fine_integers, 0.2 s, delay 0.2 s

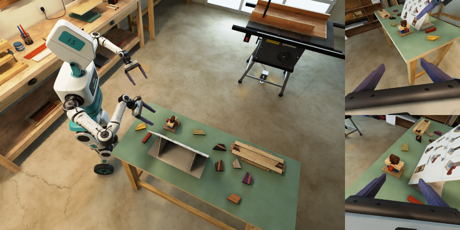R 551 -179 162, 72 -10 -69, -13 -99 0, 107. L 442 227 159, 52 -62 -59, -76 -65 1, 118. Base. Camera 613 -1056 1349, 6 60 -80, 100 -6 3
55092,-17904,16161,28314,-1844,12141,10743,44166,22702,15856,22714,-10509,11484,11779,0,0,0

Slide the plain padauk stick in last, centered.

49148,-22574,17724,29452,2520,12438,4585,44163,22714,15886,22735,-10510,11482,11779,1,2,4
